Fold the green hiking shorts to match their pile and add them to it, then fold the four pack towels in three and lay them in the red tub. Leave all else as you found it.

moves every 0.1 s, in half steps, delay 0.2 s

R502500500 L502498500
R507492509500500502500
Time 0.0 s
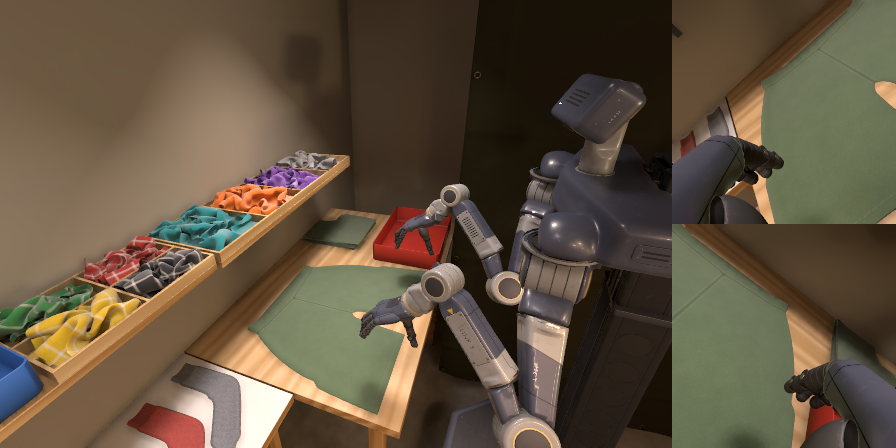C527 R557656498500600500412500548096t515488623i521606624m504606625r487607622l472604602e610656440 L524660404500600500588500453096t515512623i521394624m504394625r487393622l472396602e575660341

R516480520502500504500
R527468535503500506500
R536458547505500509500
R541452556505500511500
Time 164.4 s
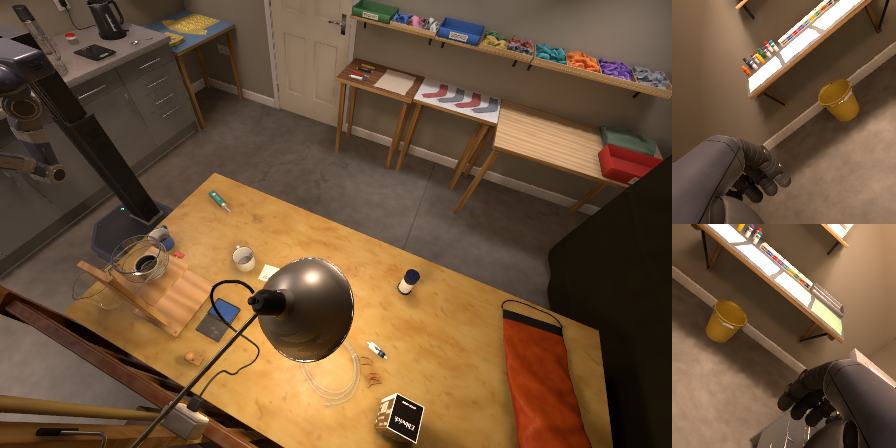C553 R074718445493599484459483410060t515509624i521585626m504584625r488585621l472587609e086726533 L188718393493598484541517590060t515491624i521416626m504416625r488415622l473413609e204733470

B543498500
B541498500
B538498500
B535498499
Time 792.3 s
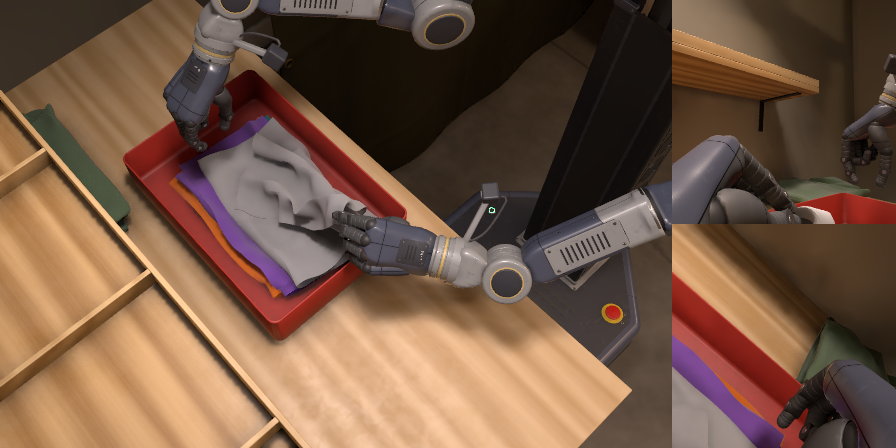C562 R445737415503600504434505425015t515525624i515567625m507544575r490540566l479539559e530707449 L494737378429543557567567532000t515457625i516445626m506455563r490457556l478458551e617709373

R512508492499488503500t501506498i501491498m500500498r500500499l500500499
R512510492499488503500t500502500i500499500m499500500r500501500l500500501
R512510492498490501500t501507499i501494499m500500499r500500499l500500499
R512508492498490501500t500499501i499504501m500500501r500500501l500500501
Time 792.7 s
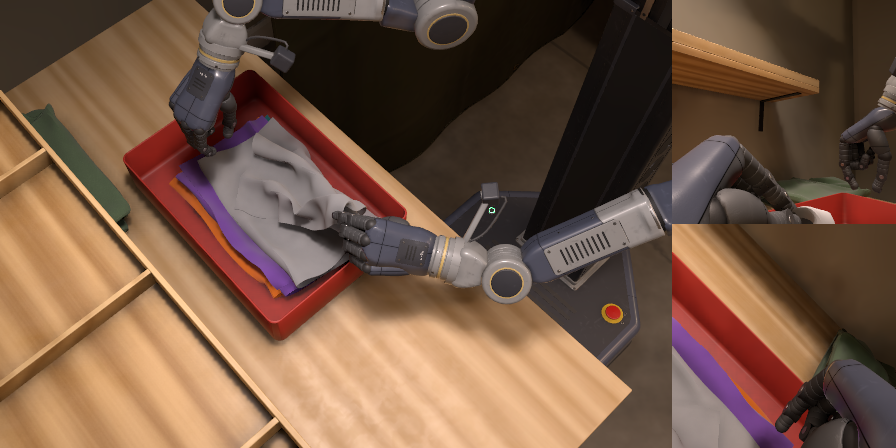C562 R447739413502600503440504420008t515529623i516562625m506544574r490540566l479539559e531708449 L494737378429543557567567532000t515457625i516445626m506455563r490457556l478458551e617709373

R512508492498488501500
R512510492498488501500
R512512492498490501500
R512512492501490502500
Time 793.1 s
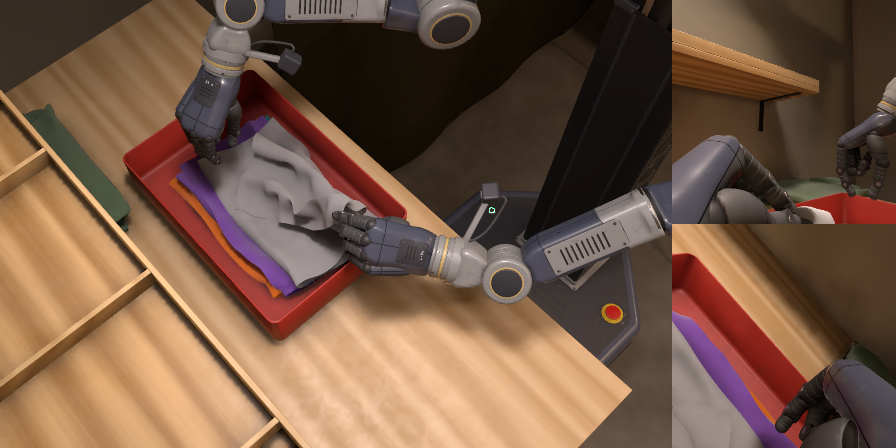C562 R449742411502600502447502415011t515529624i515565625m506544575r490540567l479539560e532708449 L494737378429543557567567532000t515457625i516445626m506455563r490457556l478458551e617709373

R512514492501488502500
R512514492498488501500
R512518492498490501500
R512524492498490501500 Li511547468
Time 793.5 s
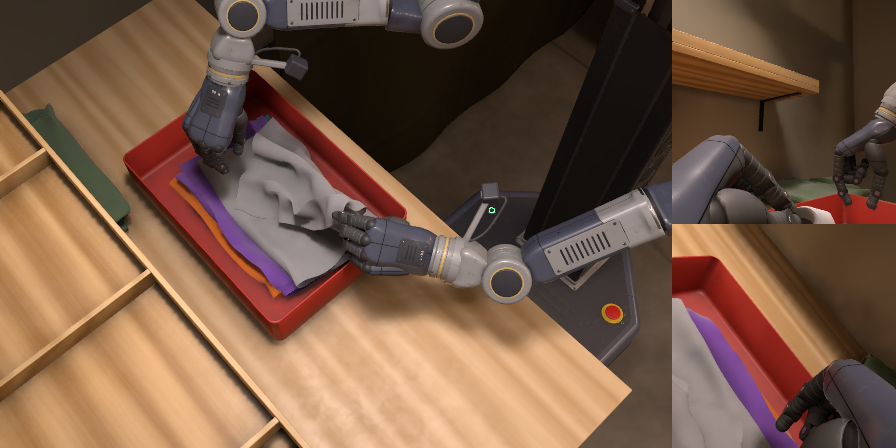C562 R451745409501600501455502411011t515528624i515565626m506544575r490540567l479539560e533708449 L494737378429543557567567532000t515457625i516445626m506455563r490457556l478458551e617709373

R512526492498488501500
R512528492498490501500
R510526492498492501500
R511524494500492500500
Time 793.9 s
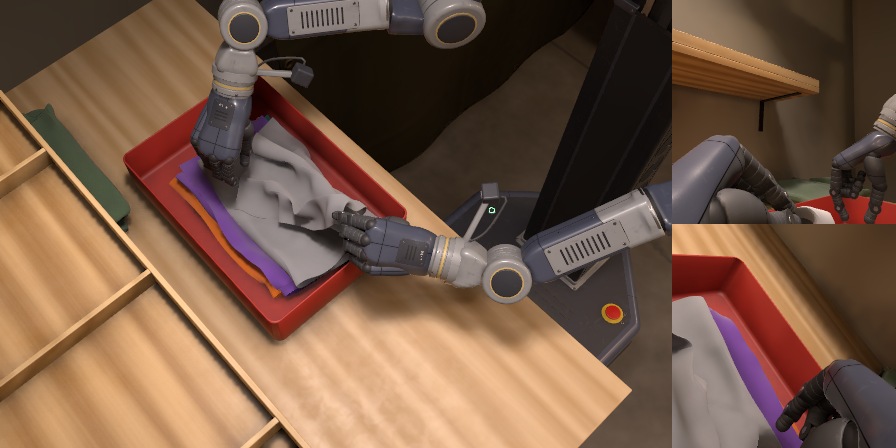C562 R453751407500600500462500407011t515528624i515565626m506544575r490540567l479539560e534708450 L494737378429543557567567532000t515457625i516445626m506455563r490457556l478458551e617709373

R507518495501494502500
R505512496499496503500
R506506498
R504502501500498500500
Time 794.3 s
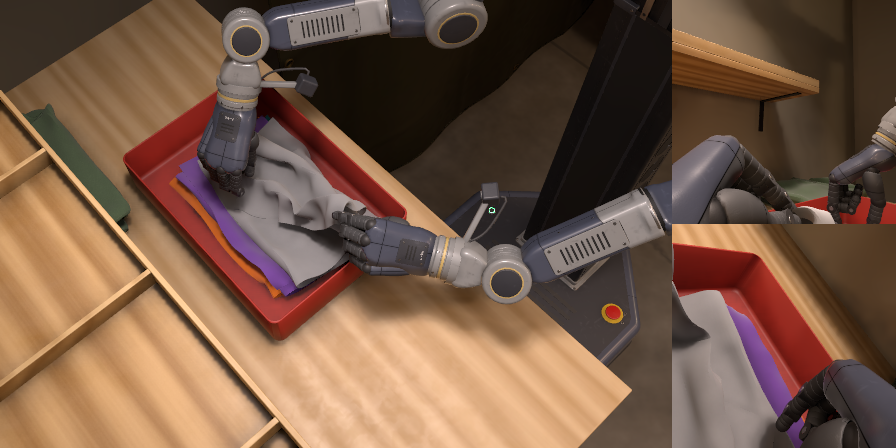C562 R454756406500600500467500406011t515528624i515565626m506544575r490540567l479539560e534708450 L494737378429543557567567532000t515457625i516445626m506455563r490457556l478458551e617709373

hold
hold
R500506500
R500516500
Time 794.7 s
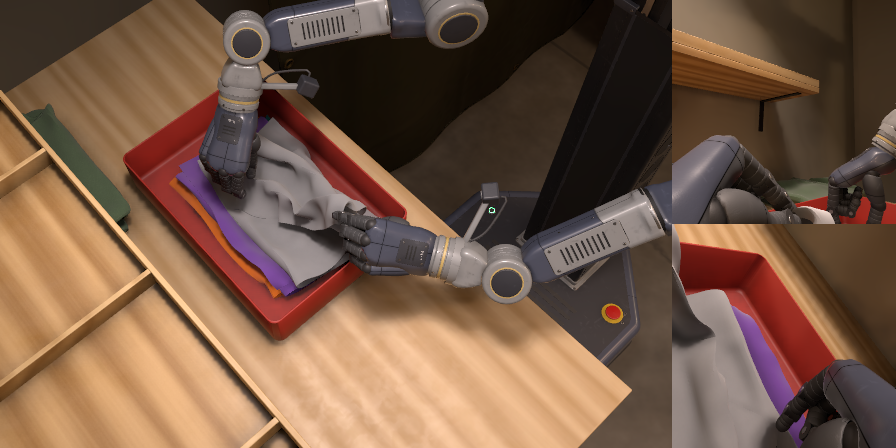C562 R455756406500600500468500405011t515528624i515565626m506544575r490540567l479539560e534708450 L494737378429543557567567532000t515457625i516445626m506455563r490457556l478458551e617709373

R501518502
R503518501
R503518501
R502518499
